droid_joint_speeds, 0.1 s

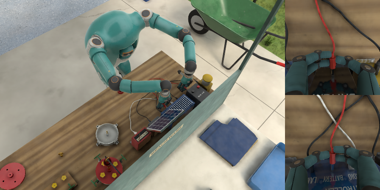R joints 107 42 -62 66 86 -94 -47, 630 -106 36, 2 8 -100, -5 100 8, 7, tips 0 -14 128, 12 9 130, -12 12 131. L joints 111 42 -70 65 89 -93 -47, 628 104 36, 1 0 -100, 7 100 0, 7, tips 0 14 128, 12 -9 129, -12 -12 130. Torso joints 388. Base. Camera 1133 -866 1459, -38 41 -83, 68 73 5

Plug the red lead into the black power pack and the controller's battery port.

[0.00, -0.02, 0.00, -0.03, 0.00, 0.00, -0.01, 1.00, 0.000, 0.000, 0.000, 0.000, 0.000, 0.000, 0.000, 0.000, 0.000, 0.00, 0.00, 0.00, -0.01, 0.00, 0.00, -0.01, 1.00, 0.000, 0.000, 0.000, 0.000, 0.000, 0.000, 0.000, 0.000, 0.000, 0.000, 0.000, 0.000, 0.00]
